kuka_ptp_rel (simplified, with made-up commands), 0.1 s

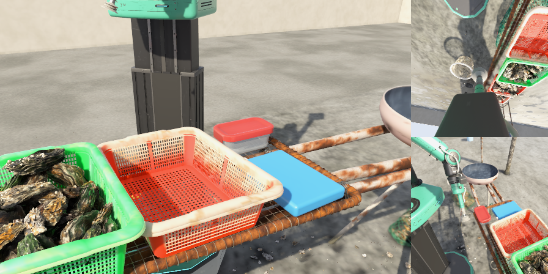R joints -35 -5 7 136 -38 46 -87, 357 63 381, 29 -34 -90, 52 84 -15, 40. Torso joints 861. Camera 1137 578 449, -86 -29 -42, -32 95 0

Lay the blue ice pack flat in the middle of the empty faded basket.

PTP_REL {A1 0.15, A2 -0.15, A3 -0.11, A4 0.00, A5 1.07, A6 -1.35, A7 -0.98}
